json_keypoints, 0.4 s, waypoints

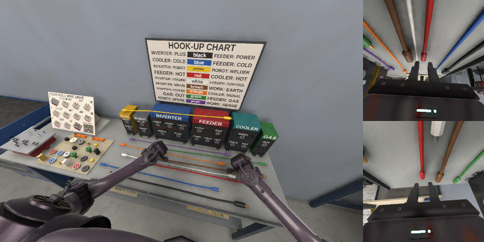R 525 -268 943, 14 -64 -75, 98 19 2, 24. L 449 395 922, -6 67 -74, -100 -10 0, 22. Base. Camera 135 28 1609, 71 24 -66, 32 -95 0
{"right": {"points": [508.2, -191.3, 1033.8, 503.3, -272.5, 942.8, 546.4, -264.3, 943.9]}, "left": {"points": [456.5, 315.5, 1011.7, 428.1, 393.3, 922.4, 469.9, 397.3, 922.5]}, "base": [0.0, 0.0, 0.000]}

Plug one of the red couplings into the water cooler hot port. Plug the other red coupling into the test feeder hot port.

{"right": {"points": [519.1, -210.7, 993.2, 506.5, -292.8, 903.9, 549.7, -287.8, 903.7]}, "left": {"points": [454.5, 320.8, 990.5, 425.5, 398.4, 901.2, 466.8, 402.7, 901.2]}, "base": [0.0, 0.2, 0.000]}
